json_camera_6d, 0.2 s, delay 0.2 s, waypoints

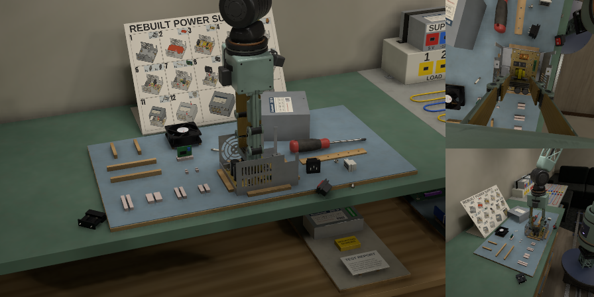R 60 3 1582, 4 89 46, 28 43 -86, 55. Base. Camera 816, -3 -89 -46
{"arm": {"position": [0.060, 0.003, 1.582], "rotation": [0.959, -0.163, 0.231, 0.280, 0.432, -0.857], "gripper": 0.055}, "base": [0.000, 0.000, 0.000]}

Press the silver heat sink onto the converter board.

{"arm": {"position": [0.060, 0.004, 1.582], "rotation": [0.959, -0.159, 0.234, 0.281, 0.435, -0.855], "gripper": 0.047}, "base": [0.000, 0.000, 0.000]}
